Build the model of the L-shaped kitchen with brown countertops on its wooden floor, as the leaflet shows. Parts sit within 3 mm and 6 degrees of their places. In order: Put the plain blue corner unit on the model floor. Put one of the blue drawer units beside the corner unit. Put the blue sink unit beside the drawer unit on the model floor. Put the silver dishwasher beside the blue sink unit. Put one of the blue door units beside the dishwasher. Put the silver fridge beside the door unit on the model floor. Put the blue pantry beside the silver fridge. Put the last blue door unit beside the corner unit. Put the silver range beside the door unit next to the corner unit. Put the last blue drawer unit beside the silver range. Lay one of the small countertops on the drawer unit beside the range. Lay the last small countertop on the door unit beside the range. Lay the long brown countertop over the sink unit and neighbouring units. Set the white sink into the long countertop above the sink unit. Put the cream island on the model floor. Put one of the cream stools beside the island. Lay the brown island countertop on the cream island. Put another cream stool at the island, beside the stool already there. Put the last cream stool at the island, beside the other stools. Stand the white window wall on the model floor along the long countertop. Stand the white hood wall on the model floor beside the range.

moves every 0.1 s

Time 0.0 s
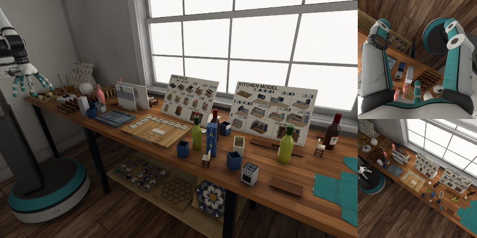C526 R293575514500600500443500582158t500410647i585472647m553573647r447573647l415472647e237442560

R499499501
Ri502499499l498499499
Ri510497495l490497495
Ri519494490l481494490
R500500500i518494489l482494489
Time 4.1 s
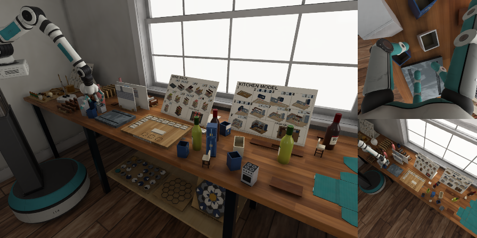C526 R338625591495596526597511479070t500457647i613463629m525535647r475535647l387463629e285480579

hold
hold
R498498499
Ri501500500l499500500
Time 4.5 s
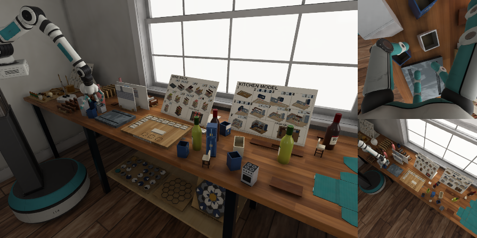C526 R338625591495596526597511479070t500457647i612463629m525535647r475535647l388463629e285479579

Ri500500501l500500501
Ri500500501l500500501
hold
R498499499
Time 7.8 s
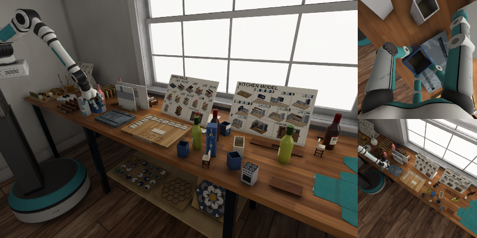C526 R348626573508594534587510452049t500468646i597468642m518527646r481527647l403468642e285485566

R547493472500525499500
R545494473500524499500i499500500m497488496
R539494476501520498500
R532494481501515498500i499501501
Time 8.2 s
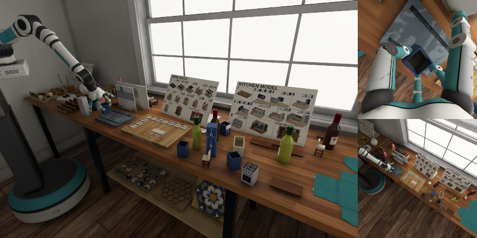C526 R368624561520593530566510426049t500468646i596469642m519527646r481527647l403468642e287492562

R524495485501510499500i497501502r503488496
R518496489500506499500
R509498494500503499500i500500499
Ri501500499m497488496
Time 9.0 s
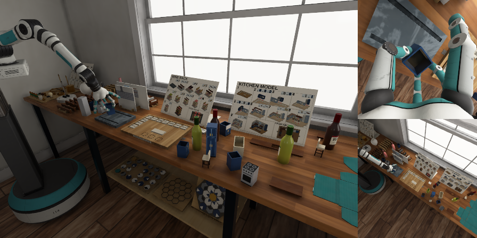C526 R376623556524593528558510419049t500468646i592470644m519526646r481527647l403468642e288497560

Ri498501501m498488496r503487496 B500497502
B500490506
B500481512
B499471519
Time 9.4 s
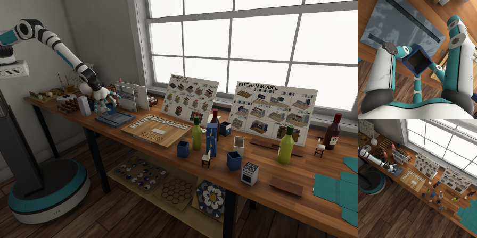C526 R379622556523593528559510420049t500467647i590471645m519526646r481527647l403468642e291497559

B499462524
B500454529
B500448533
B500444536
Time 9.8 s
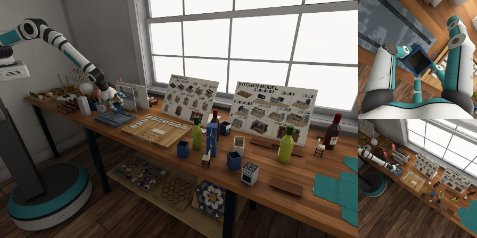C526 R391623556521593530566510425049t500467647i590471645m519526646r481527647l403468642e303497552

Ri499500500r502487495 B500441538
B501440539
B501440539
B500442537
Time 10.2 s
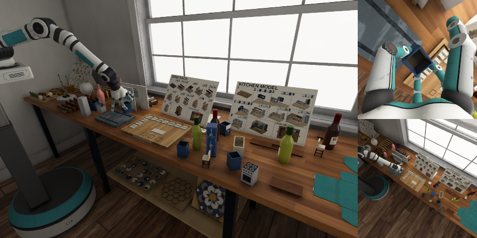C526 R407623558517593533574510433049t500467647i589471645m519526646r481526646l403468642e320497544

B500446534
B500452531
B500458527
B500466522
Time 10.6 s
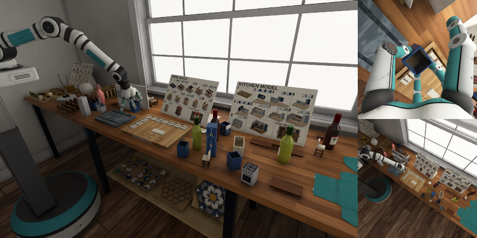C526 R421623561514593534580510441049t500467647i589471645m519526646r481526646l403468642e335497538

Rt500515494m499488496r501488495 B500475516
B499485510
hold
hold
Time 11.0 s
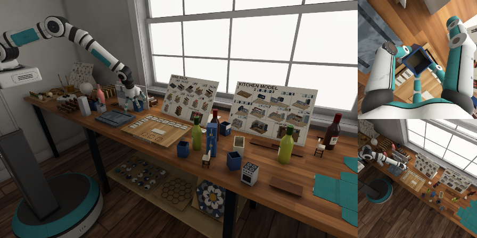C526 R425623562513593535582510443049t500467647i589471645m519526646r481526646l403468642e340496537

hold
hold
hold
hold
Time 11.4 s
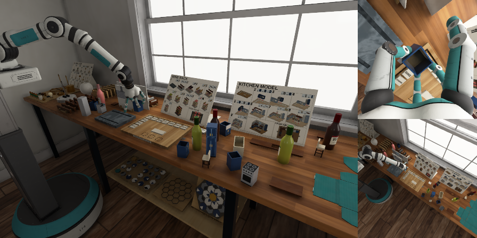C526 R425623562513593535582510443049t500467647i589471645m519526646r481526646l403468642e340497537

hold
hold
R508500498
R517502496
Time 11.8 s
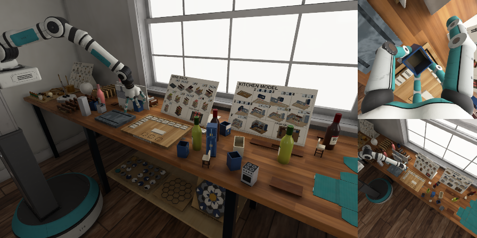C526 R426623562513593535582510443049t500467647i589471645m519526646r481526646l403468642e341498537

R524504494
R527505494m500488496r500488497
R526507495
R521509496
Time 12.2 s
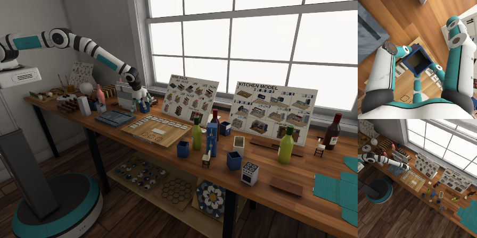C526 R438626559512593535582510443049t500467647i589471645m519526646r480526646l403468642e343513535

R514513496
R508514497
R503510499
R500503500
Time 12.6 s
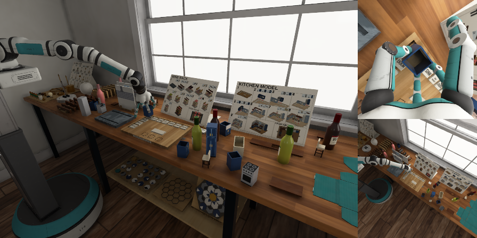C526 R442631558512593535582510443049t500467647i589471645m519526646r480526646l403468642e343526535

R499500500
hold
hold
hold
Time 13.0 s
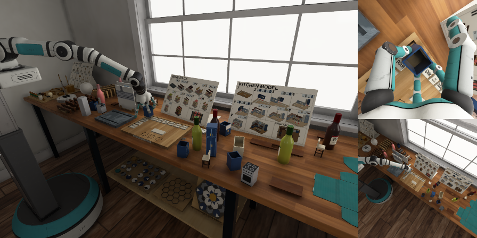C526 R442632558513593535582510443049t500467647i589471645m519526646r480526646l403468642e343527535

R499499499
R499501498
R498503498
R498504498499500499500
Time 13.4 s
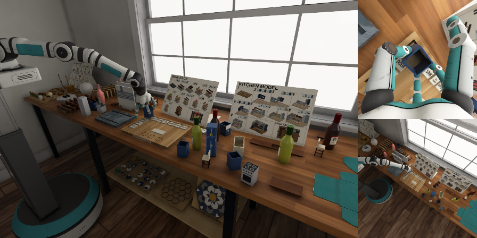C526 R442633558513593534582510443049t500467647i589471645m519526646r480526646l403468642e343528534

R499504498
R499504499
R499504500
R499504500
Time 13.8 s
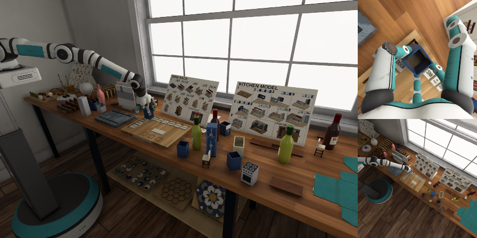C526 R443636557513593534582509443049t500467647i589471645m519526646r480526646l403468642e343530534

R498503500
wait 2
Rt500511496m499493498r502492498
Rt500503499m500497499r500497499
Rt500499500m501500500r499500500
Rm501500500r499500500
Rt500499500m501501500r499501500
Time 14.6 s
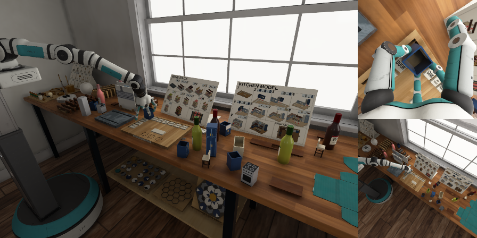C526 R442636557513593534582509443052t500465647i589471645m519527646r480527646l403468642e343532534

Rr499501500
Rt500497500m502503500r497503500
Rt500496500i509497495m503504500r497504500l494498496
Ri516495491l491497494
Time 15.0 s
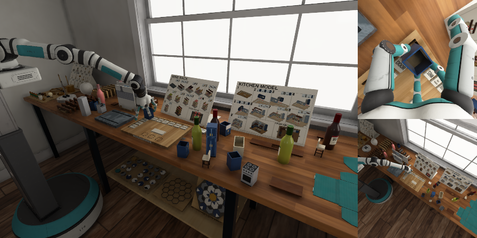C526 R442637557513593534582509443060t500461647i593469643m522530646r477530647l400467640e343532535

Ri516495490
R499496500i514496490m501502500l496499496
R499486500t500498500i509497493m502502500r499502500l496499497
R499475499t500499500i506498495m501502500l496499496
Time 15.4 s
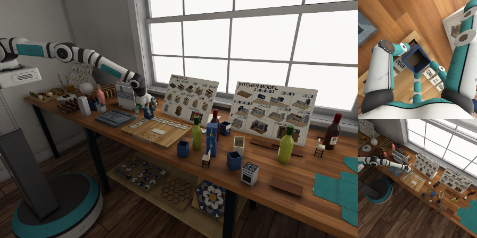C526 R443633558513593534582509443064t500460647i611464631m524532646r476532647l396466637e343529535

R498469499500500501500t500497500i503499497m502503500r498503500l490497491
R496469498500501502500
R494470498499503504500i502499498
R492470496498505507500i504499496l496499496
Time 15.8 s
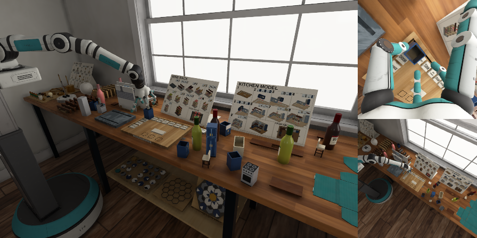C526 R441621557510594533580512441070t500457647i611464631m525535647r475535647l390464632e343516534

R486468492497507511500l496499496
R479464488495510514500i502499498
R471462483493514517500i503499497
R466463480492515518500i502499498
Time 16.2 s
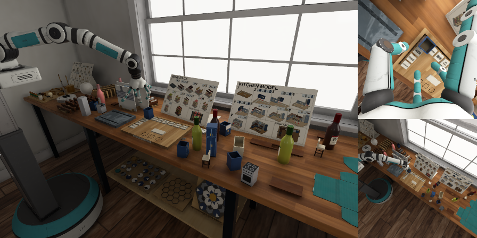C526 R431606551495597525565522427070t500457647i612464630m525535647r475535647l389464631e342504534

R466467480493514516500
R470472483494511514500
R476478487495507510500
R482484491496504506500
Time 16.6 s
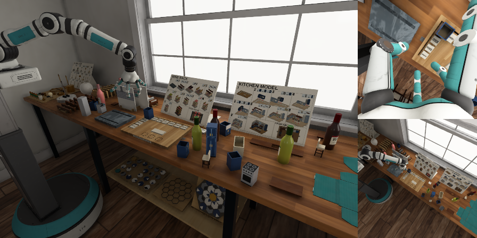C526 R420595544482597519549525417070t500457647i613463629m525535647r475535647l389464631e339493533

R490491495498502503500
R496496498
R498499500500500501500
hold
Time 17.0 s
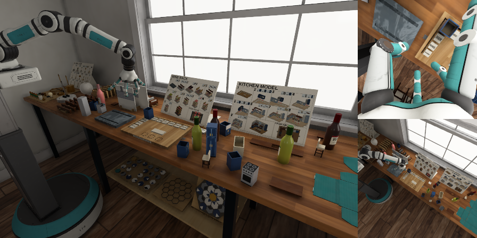C526 R418594543480596518548526416070t500457647i613463629m525535647r475535647l389464631e338490532

hold
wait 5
R498498500 B500497500
B501491500
B501485500
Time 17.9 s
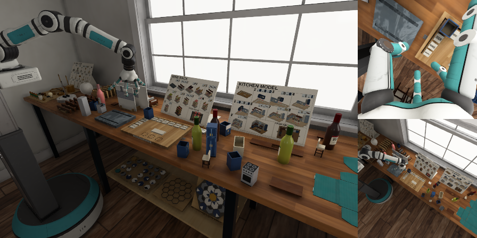C526 R419594543480596518548525416070t500457647i613463629m525535647r475535647l389464631e339490532

B501479500
B501473500
B502467500
B502462500
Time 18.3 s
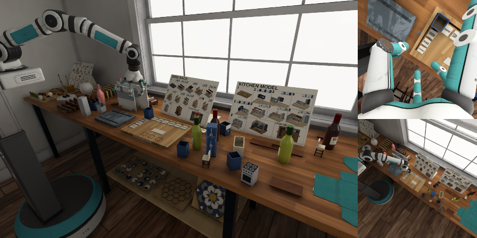C526 R429594537480596518548526416070t500457647i613463629m525535647r475535647l389464631e349490526

B503458500
B503453500
B503449500
B503445500
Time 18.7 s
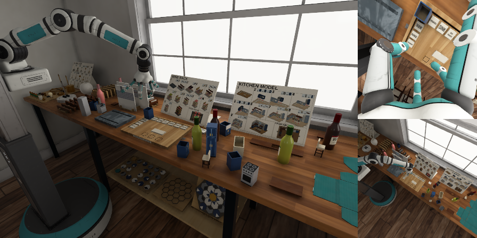C526 R446594526480596518548526416070t500457647i613463629m525535647r475535647l389464631e366491515

B504442500
B504438500
B504436500
B504434500
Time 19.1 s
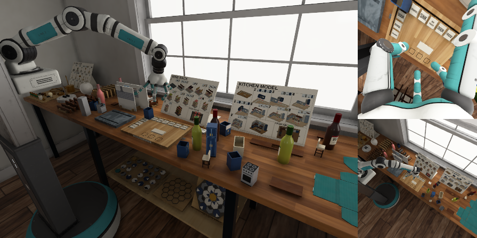C526 R468594512480596518548526416070t500457647i613463629m525535647r475535647l389464631e388491501

B504433499
B504432499
B504432500
B504432500
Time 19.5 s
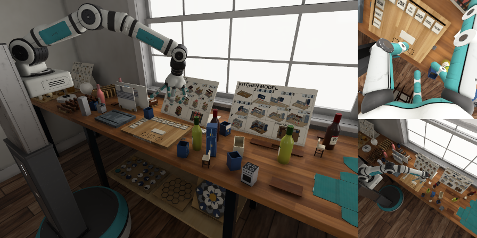C526 R493594496480596518548526416070t500457647i613463629m525535647r475535647l389464631e412490485

B504432500
B504434500
B503436500
B503438500
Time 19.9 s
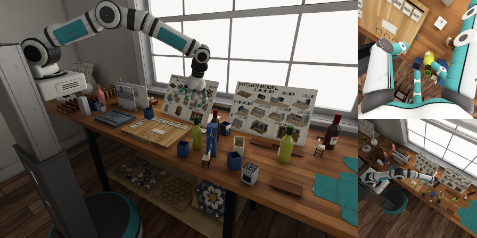C526 R517594481480596518548526416070t500457647i613463629m525535647r475535647l389464631e436490470

B504440500
B504444500
B503448500
B502452500
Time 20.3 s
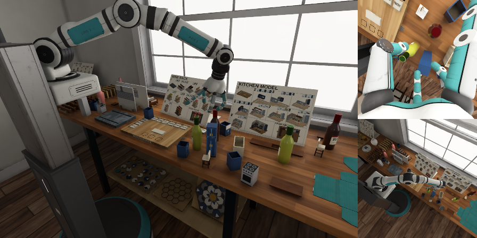C526 R537594468480596518548526416070t500457647i613463629m525535647r475535647l389464631e457490457

B502457500
B502462500
B502467500
B502472500
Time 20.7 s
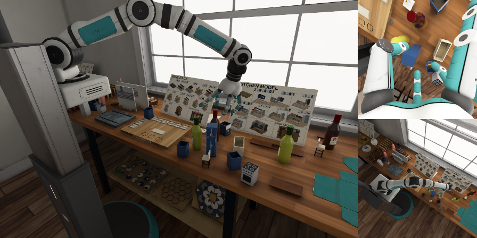C526 R551594459480596518548526416070t500457647i613463629m525535647r475535647l389464631e471490448

B502477500
B501483500
B501490500
B500496499
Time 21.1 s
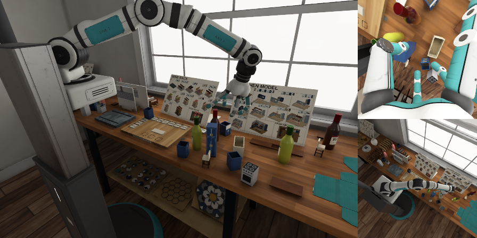C526 R558594455480596518548526416070t500457647i613463629m525535647r475535647l389464631e478490444

hold
hold
hold
hold
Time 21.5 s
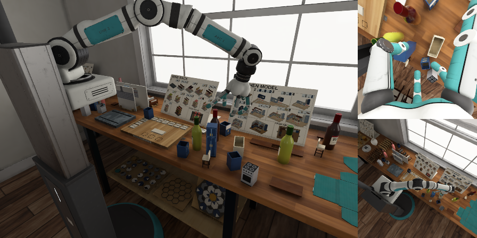C526 R558594454480596518548526416070t500457647i613463629m525535647r475535647l389464631e478490444

R491503494
R482506487
R475509481
R471512478
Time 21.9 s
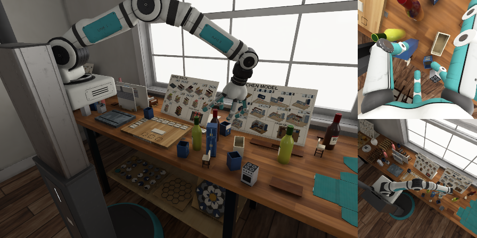C526 R552597450480596518547526416070t500457647i613463629m525535647r475535647l389464631e476485441

R469514477
R470513477
R474511481
R480508486
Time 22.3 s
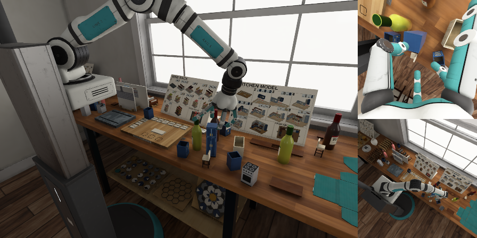C526 R540603440480596518548526416070t500457647i613463629m525535647r475535647l389464631e473479437

R488504492
hold
R498499499
hold
hold
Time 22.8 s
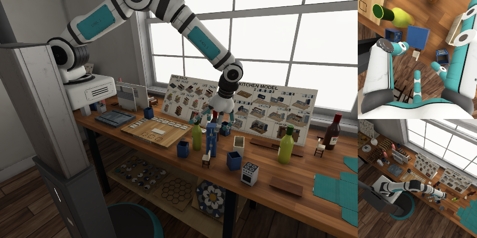C526 R537604438480596518548526416070t500457647i613463629m525535647r475535647l389464631e472478436

hold
R505500496503485497500
R511500491505469494500
R514500490506461492500
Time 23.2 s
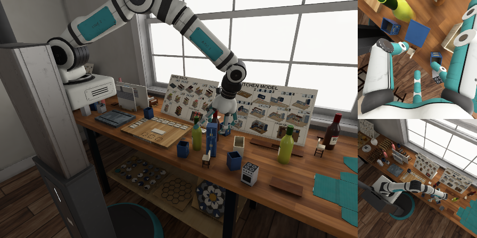C526 R541604436480597517571526435070t500457647i613463629m525535647r475535647l389464631e473480435

R513500491507458491500
R511500492507457492500
R511499492507457492500
R510500492506456492500
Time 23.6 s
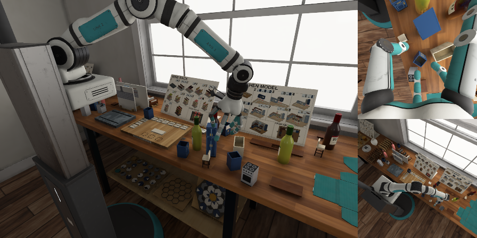C526 R546605432482597515598519493070t500457647i613463629m525535647r475535647l389464631e475484434

R509500492506456492500
R510500493506457492500
R509502493506457493500
R509503493506456493500
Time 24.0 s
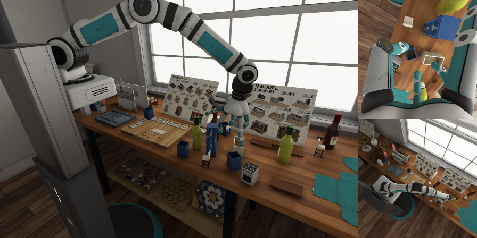C526 R551606429483598513583507556070t500457647i613463629m525535647r475535647l389464631e476488433

R510504493506456493500
R509506493505456494500
R508508493505456494500
R507511494505457494500
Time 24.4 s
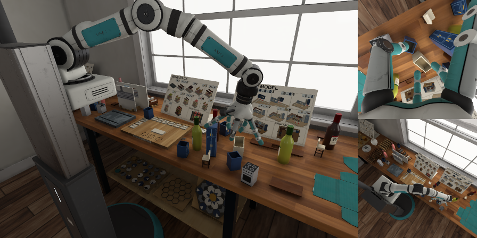C526 R555609426485598510531495595070t500457647i613463629m525535647r475535647l389464631e478494432

R506514495505458494500
R504521496504466495500
R502528497502476497500
R501529498501487498500
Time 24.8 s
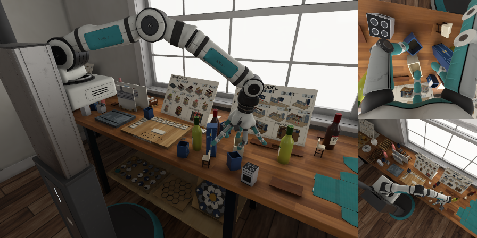C526 R557620425486599509486489598070t500457647i613463629m525535647r475535647l389464631e480502432

R500526500
R499515500
R498505500
hold
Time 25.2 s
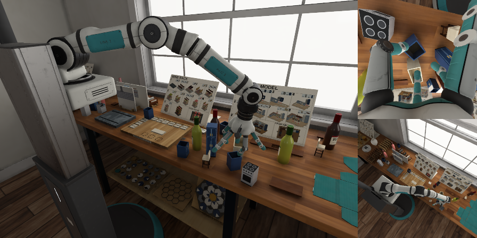C526 R557626425486599509485489598070t500457647i613463629m525535647r475535647l389464631e481508431

hold
R499499500
hold
R498501500
R498509501
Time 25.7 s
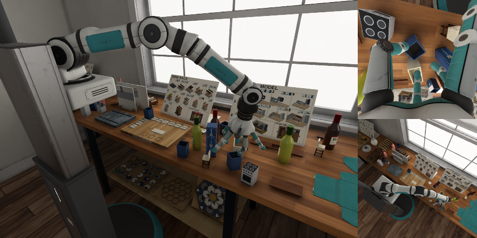C526 R557626425486599509485489598070t500457647i613463629m525535647r475535647l389464631e481508431

R497518502
R498524502
R498524501t500503500m499499500r501499500l498499498
R499520500t500506500m497496500r503496500
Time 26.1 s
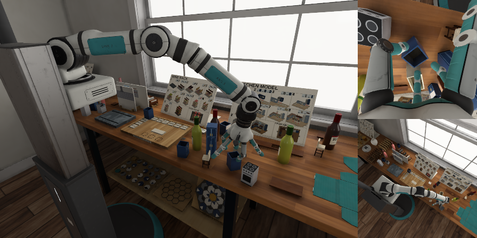C526 R557635425486599509485489598069t500458647i613463629m525535647r475535647l389464631e482516432

R499513500t500509500m495493500r505493500
R499506500t500510500m494491500r506491500
Rt500506500m494491500r506491500
Rt500501500m499499500r501498500
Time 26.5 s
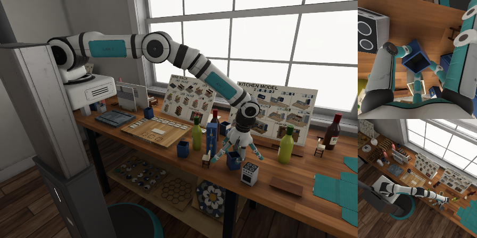C526 R557639425486599509485489598052t500467648i613463629m520528647r480528647l389464631e483519432

Rt500507497i499501501m498497498r502497498l499500499
Rt500513495i496501504m496494497r504494497l502500502
Rt500516493i493502506m494491495r506490495l505501504
Rt500514494i492502506m495490496l507502506
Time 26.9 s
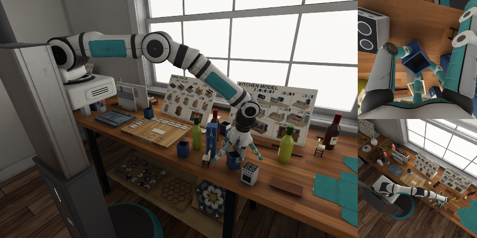C526 R557639425486599509485489598050t500468647i609464633m519528646r481528647l392465633e483519432

Rt500514494i494502505m495489496r506489495l506502505
R499497500i494502505m497489496r504489496l506502505
R499490500i494502504
R498481500i497501503m497489496
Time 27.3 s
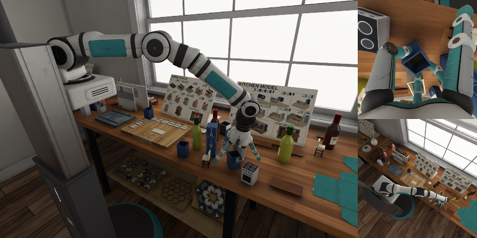C526 R557638425486599509485489598049t500468647i601467639m518528646r482527646l399467639e483518432

R498470500i498501501r503489496
R499461500i496502502m497488496
R499450499
R498443499i495502503m498488496l501501501
